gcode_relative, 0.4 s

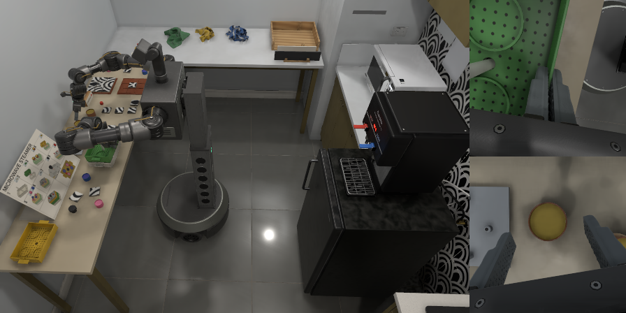R 698 -177 107, 36 10 -93, 25 -97 0, 76. L 402 83 83, -1 -31 -95, -100 5 0, 3. Base. Camera -335 1405 1522, 0 -65 -76, -100 0 0

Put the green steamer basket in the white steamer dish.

T2 G91 G1 X0.5 Y0.0 Z-5.2 A0.0 B0.0 C0.0 S0.0
